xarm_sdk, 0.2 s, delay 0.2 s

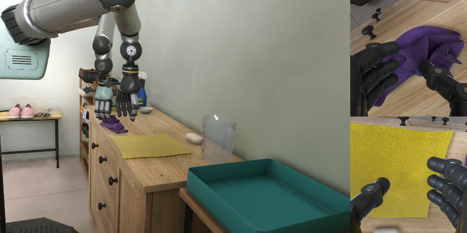R 399 -233 116, 1 5 -100, -18 98 5, 45, tips 0 -32 145, 23 30 147, 0 30 147, -23 30 147. L 367 31 50, 10 15 -98, 52 83 18, 22, tips 0 21 145, 23 -19 146, 0 -19 146, -23 -19 146. Base. Camera 127 -1243 353, 41 89 -22, 91 -40 7
right.set_servo_cartesian([399.2, -232.7, 116.0, 177.3, 1.3, -169.5])
right.set_gripper_position(304)
right.move_thumb(0.0, -32.3, 145.1)
right.move_index(23.0, 30.1, 146.8)
right.move_middle(0.0, 30.5, 146.6)
right.move_ring(-23.0, 30.4, 146.8)
left.set_servo_cartesian([367.2, 31.0, 49.7, 169.6, 0.1, 147.8])
left.set_gripper_position(151)
left.move_thumb(0.0, 20.9, 144.9)
left.move_index(23.0, -19.4, 146.4)
left.move_middle(0.0, -19.2, 146.5)
left.move_ring(-23.0, -19.5, 146.4)
base.move(0.0, 0.0, 0.0)

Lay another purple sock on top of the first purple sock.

right.set_servo_cartesian([398.7, -216.3, 116.1, 177.6, 0.6, -172.0])
right.set_gripper_position(272)
right.move_thumb(0.0, -28.3, 145.1)
right.move_index(23.0, 28.1, 146.8)
right.move_middle(0.0, 28.5, 146.6)
right.move_ring(-23.0, 28.4, 146.8)
left.set_servo_cartesian([369.4, 47.0, 90.7, 172.0, -0.2, 147.3])
left.set_gripper_position(223)
left.move_thumb(0.0, 27.4, 144.9)
left.move_index(23.0, -25.3, 146.4)
left.move_middle(0.0, -26.2, 146.5)
left.move_ring(-23.0, -26.1, 146.5)
